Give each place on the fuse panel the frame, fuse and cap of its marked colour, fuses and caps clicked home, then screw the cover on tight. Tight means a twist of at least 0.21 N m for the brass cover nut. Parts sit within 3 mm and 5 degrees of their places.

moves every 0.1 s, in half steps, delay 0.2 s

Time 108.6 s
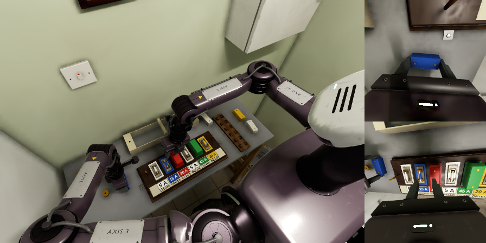C555 R492690344482598490585521549043e572608377 L435714317500600500541500409071e439605255

R585506568e584496537
R585508568
R585508568500500498500
R586508566
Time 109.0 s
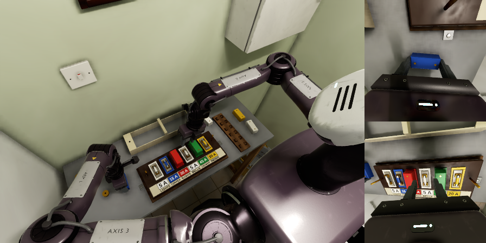C555 R511691359482598490585520549043e592607386 L435714317500600500541500409071e439604255

R585506568
R585506568502500498500
R585506568503500497500
R586508566501500496500
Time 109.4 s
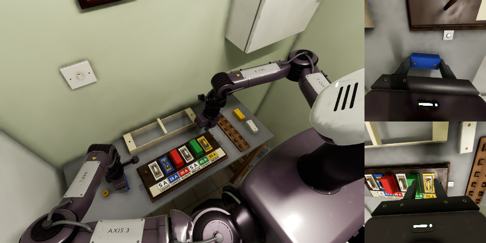C555 R529693374483598491585519549043e612607388 L435714317500600500541500409071e439604255

R588508564501502496500e568490490
R591510563503502495500
R591510563506502493500
R591510561506502491500
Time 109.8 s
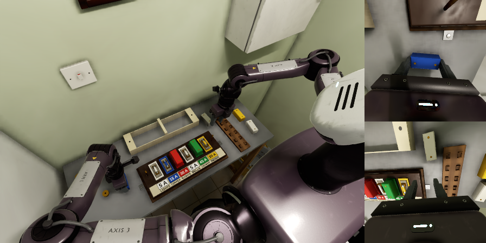C555 R549695389487599492586515549043e628605386 L435714317500600500541500409071e439604255

R591510559506502489500
R591512559506504489500
R590514557505504489500 L502500498
R578522546504502491500
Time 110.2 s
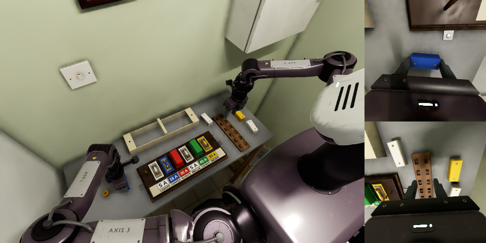C555 R569698403494600497588507547043e640605383 L435714317500600500541500409071e439604255

R560528536504502493500e511500496
R540528523503502495500
R522522513
R509514504
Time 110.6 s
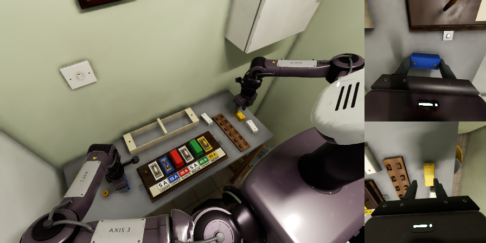C555 R582703412499600500589501546043e644605381 L435714317500600500541500409071e439604255

hold
hold
hold
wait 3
R499498496
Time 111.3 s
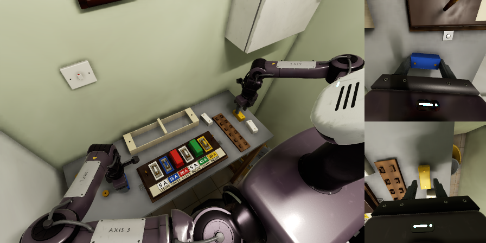C555 R583705413500600500589500546043e644606381 L435714318500600500541500409071e439604255

hold
hold
hold
R500516498
R500532498
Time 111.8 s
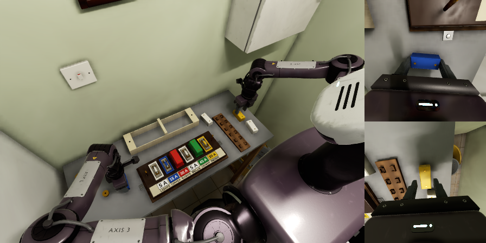C555 R583705412500600500589500546043e644606381 L435714318500600500541500409071e439604255

R500534498
R500528498
R500522498
R502512498
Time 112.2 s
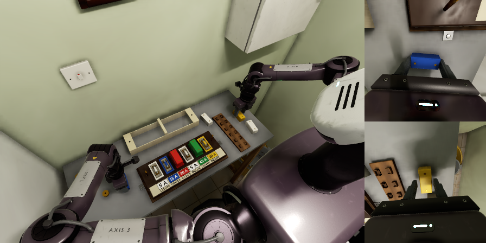C555 R583712412500600500589500546043e642609382 L435714318500600500541500409071e439604255

R502504498
hold
R500500498500500500479
hold
hold
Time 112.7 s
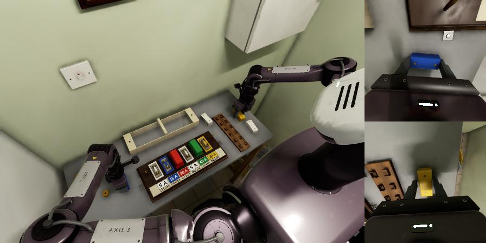C555 R583714412500600500589500546043e641610382 L435714318500600500541500409071e439604255

R502498498
hold
hold
hold
hold
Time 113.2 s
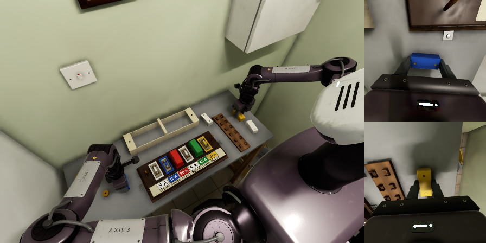C555 R583714412500600500589500546031e641610382 L435714317500600500541500409071e439604255

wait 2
R490476490 L500486498
R477452476 L502470500
R458446458502498500500 L503448507
R442450440 L504434511
R431454434500498500500e455484517 L510436531e499490506
